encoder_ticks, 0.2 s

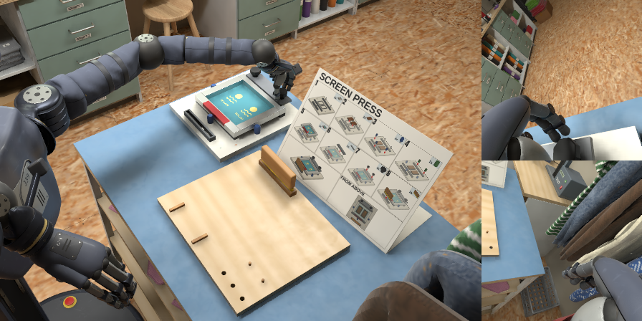R joints 121 59 -67 132 -80 105 -106, 362 -201 1199, 0 0 -100, 100 0 0, 96, tips 15 -12 123, 21 106 124, 4 106 125, -13 107 122, -28 104 102. L joints 87 63 -90 55 57 -69 64, 602 660 947, 0 0 -100, -42 -91 0, 41, tips 15 -19 125, 24 -74 125, 6 -75 126, -10 -40 66, -22 -39 60. Torso joints 661. Base. Camera 659 -585 1933, -10 68 -72, 99 15 0
3427,2714,1282,3547,1135,3245,841,96,15,-12,123,21,106,124,4,106,125,-13,107,122,-28,104,102,3043,2760,1028,2670,2701,1264,2779,41,15,-19,125,24,-74,125,6,-75,126,-10,-40,66,-22,-39,60,661,0,0,2048

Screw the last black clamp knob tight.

3427,2714,1282,3547,1135,3245,841,96,15,-12,123,21,106,124,4,106,125,-13,107,122,-28,104,102,3041,2762,1028,2671,2701,1266,2779,41,16,-19,125,24,-75,125,6,-75,126,-10,-40,65,-22,-39,60,661,0,0,2048
